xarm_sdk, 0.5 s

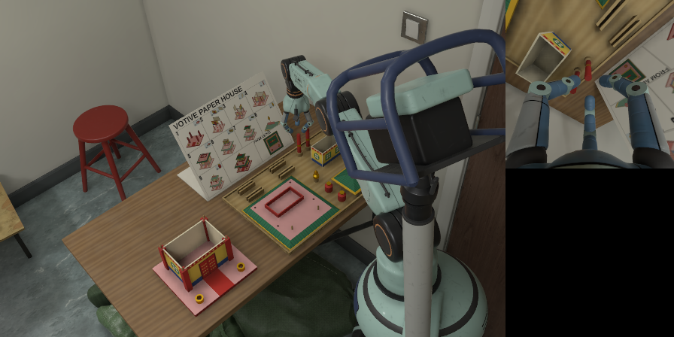R 410 -569 140, 1 -2 -100, 97 -26 1, 34, tips 0 -25 147, 21 13 147, -21 12 147. Base. Camera -25 841 1376, 29 -66 -69, -94 -32 -10
arm.set_servo_cartesian([409.6, -569.2, 139.5, 179.3, 0.7, 75.2])
arm.set_gripper_position(201)
arm.move_thumb(0.0, -24.9, 146.6)
arm.move_index(21.4, 12.7, 146.8)
arm.move_middle(-21.2, 12.4, 146.7)
base.move(0.0, 0.0, 0.0)

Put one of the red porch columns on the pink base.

arm.set_servo_cartesian([408.0, -568.1, 125.3, 179.3, 0.8, 75.1])
arm.set_gripper_position(204)
arm.move_thumb(0.0, -24.7, 146.5)
arm.move_index(21.8, 12.8, 146.7)
arm.move_middle(-21.4, 12.4, 146.6)
